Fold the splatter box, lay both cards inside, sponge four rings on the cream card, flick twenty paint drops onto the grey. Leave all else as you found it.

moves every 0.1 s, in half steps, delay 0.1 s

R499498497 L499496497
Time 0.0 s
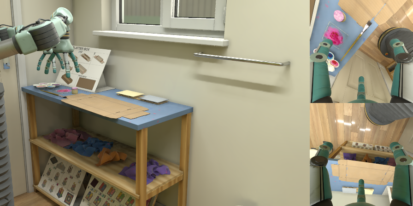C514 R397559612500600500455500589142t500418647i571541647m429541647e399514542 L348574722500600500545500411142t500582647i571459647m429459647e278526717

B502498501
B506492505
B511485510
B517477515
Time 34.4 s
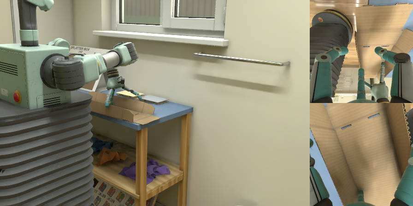C514 R457608651523595477403521490142t500392627i596556628m403554628e469535600 L388593676527594478519517597074t500545647i538477647m461477647e307554672

R493516484496512509500
R485512479495520502500m504503500
R479512477495524502500
R483512478495522502500i498500501m501502499
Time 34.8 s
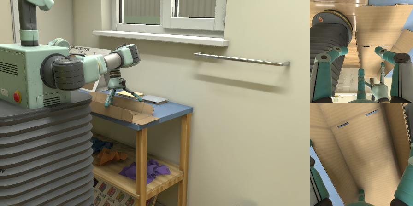C514 R456609650516596476401516497142t500390627i596554629m407556630e471537599 L388593676527594478519517597074t500545647i538477647m461477647e307554672

hold
Rt500501501m498501498
Ri499501500m497501498
Ri500502500m497501498
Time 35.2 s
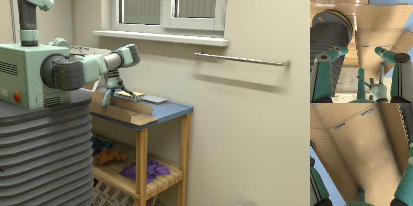C514 R454608649516596475402517503142t500390626i595553630m407556630e471537599 L388593676527594478519517597074t500545647i538477647m461477647e307554672

Rt500502501i500502499m497501497
hold
Rt500503501i498500501
R497514490495506507500m498500498 L501506498
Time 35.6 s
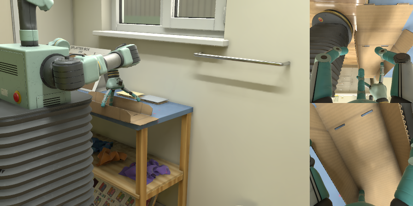C514 R454608648516595475402518502142t500390626i595555629m405556629e471537599 L388593676527594478519517597074t500545647i538477647m461477647e307554672

R494514489495510507500 L502526494
R490516487495514507500t500502501 L503550493500498500500
R488516487495518507500i500502500m497500498 L505568493
R488516487496516509500i500502499 L510566506
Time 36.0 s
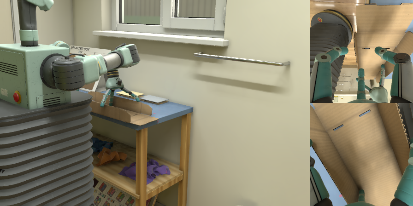C514 R453608648516595474402518506142t500391627i595555629m406556629e471537599 L389598675527594478519517597074t500545647i538477647m461477647e306555672

R492516488496512509500 L524540533502498501500
L543512554
R498516493496506509500 L570496557
L589492541
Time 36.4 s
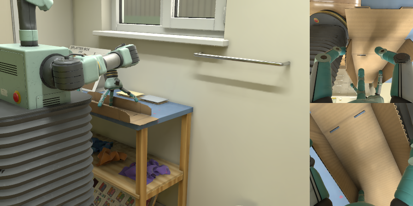C514 R452608647516595473402519510142t500391627i595556629m403555628e471537599 L393604681527594479518517597075t500545647i539477647m461477647e310559672

Ri501500499 L604494509500500500500i500501499
L601496473i499502499
L585496437
L557498415i498502500
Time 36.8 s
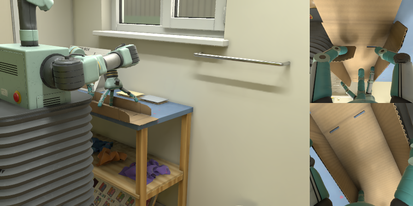C514 R452608647515595473402519511142t500391627i595555629m403555628e470537600 L409604682526594478518518597076t500545647i540477646m461477647e325561677

Rm500499500 L527500414
Rm501500500 L506500429i498500500
Rt500502502 L498500456i498499500
Ri501501499 L492498486
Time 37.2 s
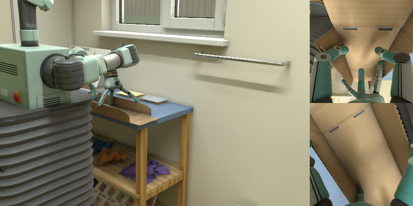C514 R452608647515595473402519511142t500391627i595555629m404555628e470537600 L414604669527594479518517597074t500545647i539480646m461477647e330563678

Ri501501499 L484498519i499497500
L470498550i500496500
L452498584i502496500
L436498604
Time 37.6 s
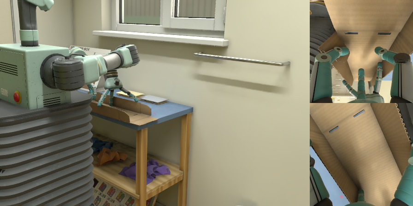C514 R452608647515595474402519511142t500390627i597556627m405555629e471538599 L411604673527594478518517597073t500545647i537478646m461477647e328563677

Ri499500501 L420498610i502499501
L414496604i501501500
Rt500504502i498500501m499502498 L427496594
Ri497499502 L458496585i500501500
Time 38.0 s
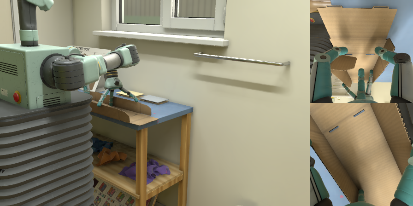C514 R452608647515595474402519512142t500390626i597556627m405555629e471538599 L398604691527594478518518597075t500545647i539477647m461477647e319559676

L506498578
L548498558
Rt500503502 L575502517
L570502474
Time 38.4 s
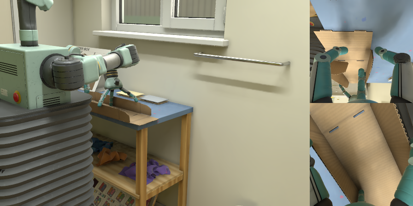C514 R452608647515595473402519512142t500391627i595555629m405555629e471538599 L398604703527594478518518597075t500545647i539477647m461477647e323557677

L536500446
Ri500501500m498501498 L497496430
L469494415
L469494400
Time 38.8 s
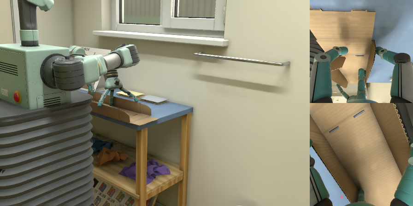C514 R452608647515595473402519512142t500391627i596555628m405555628e470537600 L404604695527594479517517597075t500545647i539477647m461477647e327559678

L496494389
L533496395
Ri498499502 L573498417t500498500
Rt500503503 L595498449
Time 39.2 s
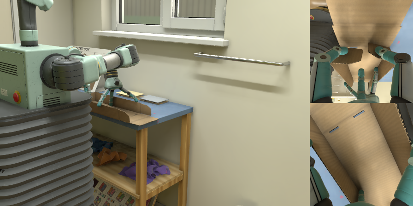C514 R452608647515595473402519512142t500391627i597556627m404555628e471538599 L404604678527594479517517597076t500547647i539477647m461477647e320560676

Ri497499502 L597500482t500497500
Rm499501499 L578500505
Rt500504503 L546500507
Rt500505503i498499501m500501499 L513496505
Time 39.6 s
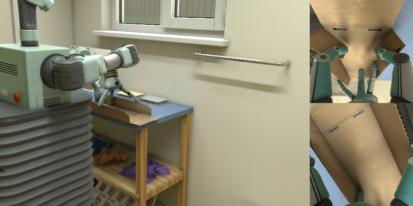C514 R452608647515595473402519511142t500390626i595555629m404555628e470538599 L418604675526594478517517597074t500544647i539478647m461477647e334563678

Ri499499501 L475490497t500501499
L445480502
L424466519
Ri500499500m500502499 L410460544t500501500
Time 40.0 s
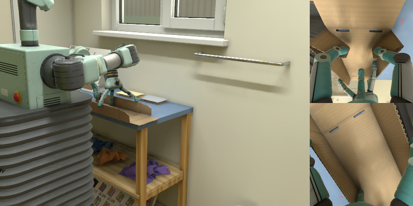C514 R452608647515595473402519512142t500391627i594555629m404555628e470537600 L414602676527594479517517597074t500544646i539478647m461477647e332562678

L401468562
Ri501500500 L391482571t500501501
L387492574
Rm501501500 L394496568503504499500
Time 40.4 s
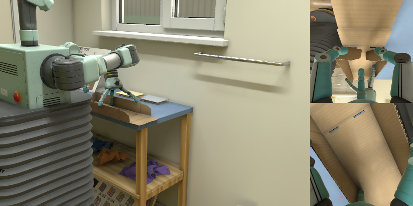C514 R452608647515595473403519512142t500391627i596555628m404555628e470538600 L397598686527594478518517597074t500545646i539478647m461477647e319557676

Rt500505503 L413498552506510496500
L434504532510518491500
Ri497499502 L453512510515526484500
L465516495518532481500
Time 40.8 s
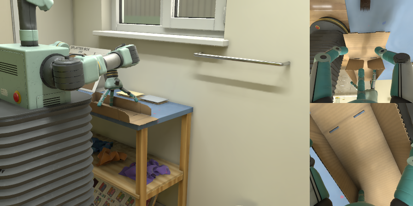C514 R452608647515595473403519512142t500391627i597556627m404555628e471538599 L383598694529594480524513596075t500545647i539478647m461477647e307554672

L472518489521536478500
Ri498499502 L473518487521538478500
Ri498499501 L474518490521540478500
L476516491519536479500
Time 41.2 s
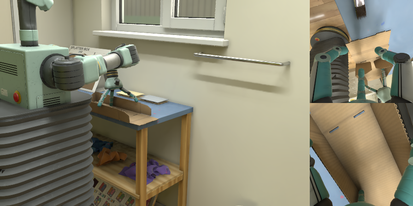C514 R452608647515595473403519512142t500391627i596555628m404555628e471538599 L378602693536592484544498590075t500545647i539478647m461477647e298553667

L480514492515530482500
Rm501501500 L484510492511522487500
Ri501500499 L491504494
Ri501501499 L497500497503506497500
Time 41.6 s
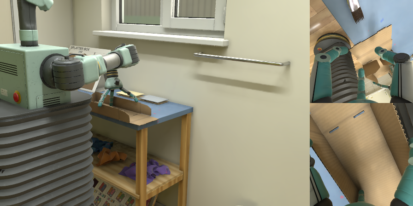C514 R452608647515595473402519512142t500391627i593554630m404555628e470538600 L375604692542589485558486580075t500545647i539478647m461477647e291552663

hold
Ri502501498
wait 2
R501516492
R503516493496498509500
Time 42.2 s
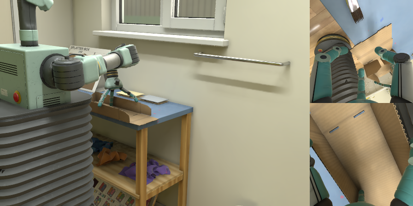C514 R452608647515595473403519512142t500391627i595554629m404555628e470538599 L375604692543589485559485579075t500545647i539478647m461477647e291551662

R503516493496496509500i502501498
R505516493496494509500t500504503
Ri502501498
Rt500504504
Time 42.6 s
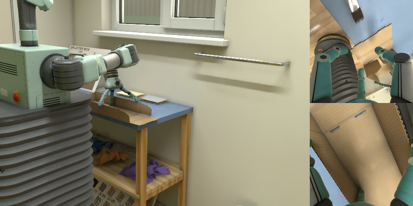C514 R452608648515595473402519510142t500391627i596556628m404556628e470537600 L375604692543589485559485579075t500545647i539478647m461477647e291551662

hold
Rm501500501
hold
Ri500499500
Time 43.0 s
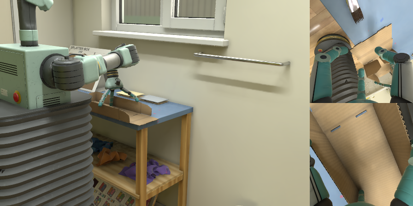C514 R453608648515595473402519509142t500390626i596556628m404555628e470537599 L375604692543589485559485579075t500545647i539478647m461477647e291551662

Rm502500501 L504502500
L510512506500502500500
Rt500506504 L513526510500504500500
L510538506
L508540497
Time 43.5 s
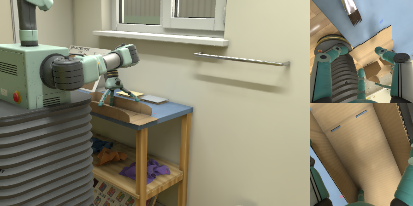C514 R453608648515595474402518509142t500390627i595556628m404555629e470537599 L376607693543589485560485578075t500545647i539478647m461477647e292553663

Rt500506505 L515528482
L527510474
L535494471
Rt500507505i501499500 L535472477
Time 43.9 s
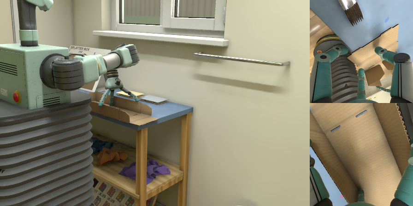C514 R453608648515595474402518509142t500390627i595555628m405555629e471537599 L379612691543589484561485578075t500545647i539478647m461477647e293555664

L528444489
Ri501499500 L527416498
Rt500507505 L536396497
R500516489496500509500 L550390487
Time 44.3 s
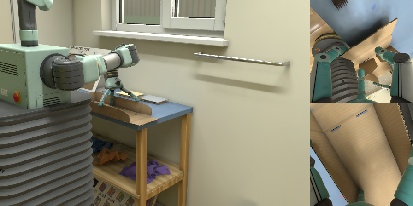C514 R453608648516595474402519509142t500390627i598556627m405555629e471537599 L384603689543589485560485578075t500545647i540477647m461477647e296554666

Ri498498502m501501500 L568394475
Rt500507505i497498503 L581408459
Rt500508505 L587428442i497502500
Ri497498502 L584448434
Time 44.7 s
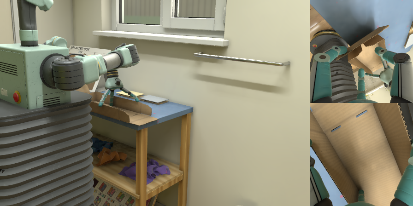C514 R453608648516595474402519509142t500390627i597555627m405555629e471537599 L394586685543589485560485578076t500545647i541476647m461477647e304553671

L571468440i496502499
L548482459497498501500i496503499
L518494486495492502500
Ri500501500 L493502512487484506500
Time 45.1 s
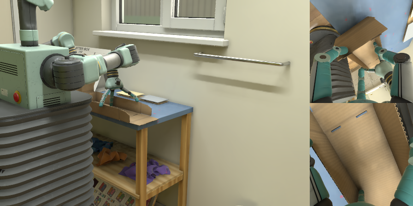C514 R453608648516595473402519509142t500391627i594553630m404555628e470537599 L405581677542589485560485579075t500545647i539478646m461477647e315552675

L473506535481476510500
Rt500507505i501501499 L462510547473470513500
L457510556473466515500i498500500
L454512557471464514500
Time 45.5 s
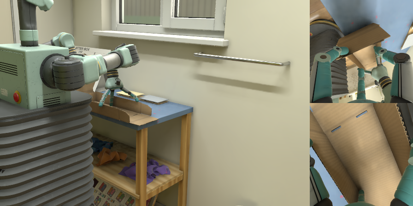C514 R453608648516595474402519509142t500391627i596555629m404555628e471537599 L401582682540590480549498587074t500545647i538479646m461477647e314552675

Rm501500501 L454510557473464515500
Ri499500500 L451512558473466515500i500499501
L446512561477470515500
L435516567480476512500
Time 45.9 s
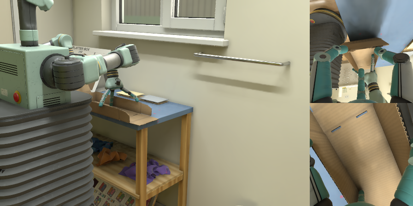C514 R453608647516595473402519509142t500391627i595555629m403556628e471537599 L393585692537589473531516594075t500544647i541479647m461477647e313552675

Ri501501499 L420524572489484506500
Rm503499502 L412534575i500500499
Rt500506505 L418554567i501500500
Rm503499502 L440570549
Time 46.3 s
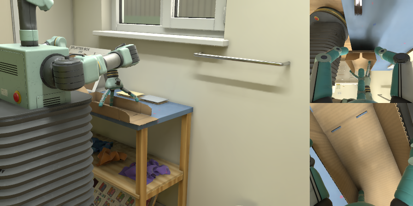C514 R453608648516595474402519509142t500391627i596555628m404555628e470537599 L380589704537588470522523595074t500545647i538478647m461477647e310551673

Rm503500502 L475580520i501500500
Rt500507505 L507566492
L537532467
L556492451
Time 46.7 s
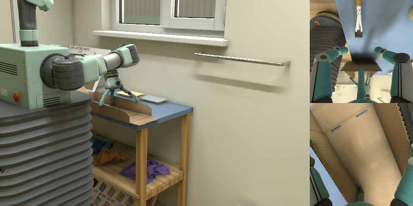C514 R453608648516595474402519509142t500390627i596555628m404555629e471537599 L376601708537588470521523595074t500545647i539478647m461477647e308554672

L567456445
L571444440
Rt500508505 L574454437
L574468437
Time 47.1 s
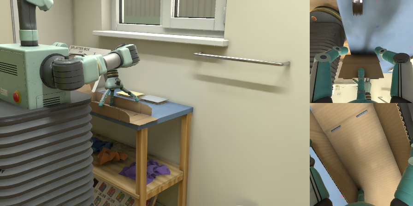C514 R453608648516595474402519509142t500391627i596555628m404555628e471537599 L386596699537588470521523595074t500545647i539478647m462477646e309555673

R499516491 L572482438m499500500
L571496440
Rt500507505 L565514444
L558532450m498500500
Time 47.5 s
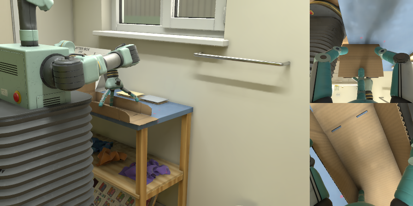C514 R453608648516595474402519509142t500391627i596555628m404556628e471537599 L398593689536588471521523595073t500545647i539478647m463478646e315556675

Ri499500501 L543548461m496499501
L530548473
Ri498500501 L515536484m494497502
Lm495497501
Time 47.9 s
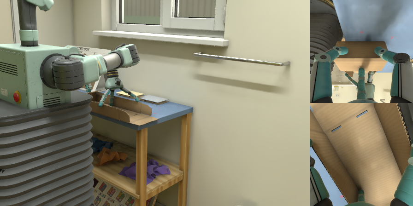C514 R453608648516595474402519509142t500391627i597556628m405556628e471537599 L404600684537588470521523595073t500545647i539478647m462479646e319560676

hold
Rm502499502
hold
L503498499501500503500t500497500i498501500m501500500
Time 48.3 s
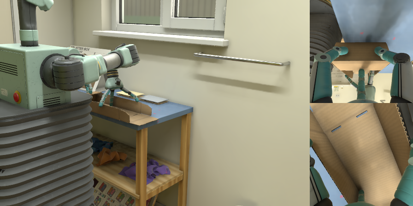C514 R453608648516595474402519509142t500391627i595555629m404555628e471537599 L405602683537588470521523595076t500545647i539478647m458476647e319561675

L503504497508500512500t500489500i490505500m510505500
L506512496519500523500t500488500i490506500
Rt500507506 L507520494524500531500t500494500i491505500m511506500
Ri501500500m503499503 L507522494527500534500t500495500m511506500
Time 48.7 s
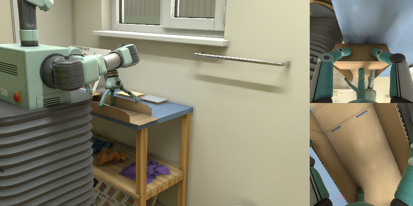C514 R453608648516595474402519509142t500391627i594555629m404555628e471537599 L405603683530592475520519596060t500535647i531482647m463479647e321561676

Rm504499503 L504520495526500532500t500494498i493504498m508505498
L503518497527500530500
L501516498522500526500t500492498i492504498m507504498
Ri499500500 L501516498519500523500
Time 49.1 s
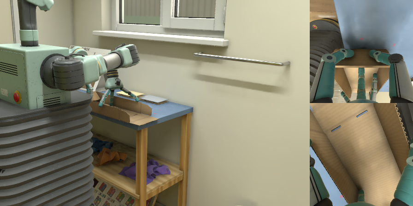C514 R453608648516595474402519509142t500390627i596556628m404555628e471537599 L405607683513599489517508598047t500529645i525486645m469482646e328558678

L501516498516500519500
Ri499500500 L501514498514500518500t500497500i496502499m504503499
Rt500509506 L501510498512500513500t500497500m504503499
hold
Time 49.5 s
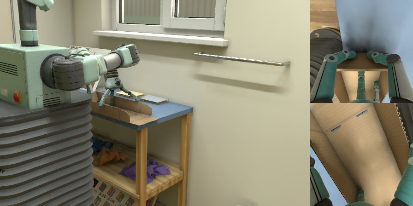C514 R453608648516595474402519509142t500390627i595555629m405555629e471537599 L405609683502600498517501599037t500524645i521488644m473484645e333556680

Ri501500499 L501504498503500503500t500497500i497501500m503502500
Lt500499501i499500501m501501501
Lt500500501i501499501m500500501
Rm503499502 Lt500502501m499499501
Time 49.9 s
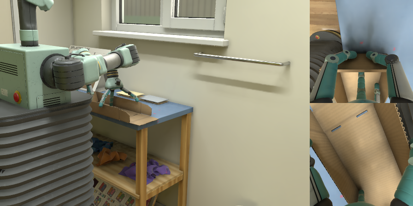C514 R453608648516595474402519509142t500391627i595555629m405555629e471537599 L405609683500600500517500599033t500522646i519489645m475485645e335555680

L500500500497500497500t500497499i496502499m505503499
Ri502501498 L497498501489500489500t500494497i491504496m509505497
L495496502485500483500t500491496i489506495m512507496
L495496502484500481500t500491497i490505496m513508496
